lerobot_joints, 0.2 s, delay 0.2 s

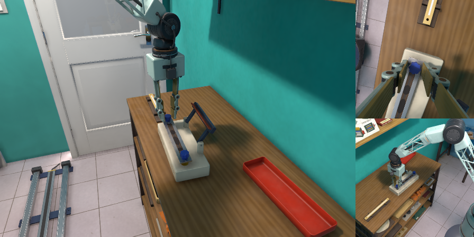R joints -20 34 98 0 48 103, 761 264 110, 0 0 -100, 99 11 0, 37. Torso joints 25. Camera 540 -580 613, 25 82 -52, 95 -31 -2
{"j1.pos": -19.9, "j2.pos": 33.7, "j3.pos": 98.3, "j4.pos": -0.1, "j5.pos": 48.2, "j6.pos": 103.5, "grip.pos": 21, "t1.pos": 25.1}

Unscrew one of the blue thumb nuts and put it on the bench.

{"j1.pos": -19.9, "j2.pos": 33.7, "j3.pos": 98.2, "j4.pos": 0.0, "j5.pos": 48.3, "j6.pos": 141.0, "grip.pos": 21, "t1.pos": 25.1}
